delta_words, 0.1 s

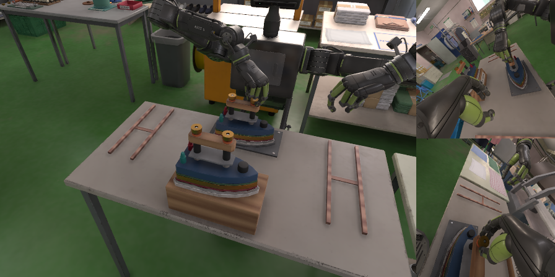R 162 489 800, 0 100 0, 74 0 -68, 17, tips 12 29 124, 25 62 125, 5 62 125, -10 40 61, -21 40 55. L 377 414 637, -18 98 10, 98 18 -1, 32, tips 16 -23 124, 24 -70 126, 6 -70 125, -10 -40 66, -21 -39 60. Base. Camera 667, 0 64 77, 100 0 0

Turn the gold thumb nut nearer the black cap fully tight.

R left 1 near 1 cw 10 close 15t508535485i496482493m500483492r500500498l500500499 L right 0 open 1t501501501m500499501r500500500l500500500 B500500500
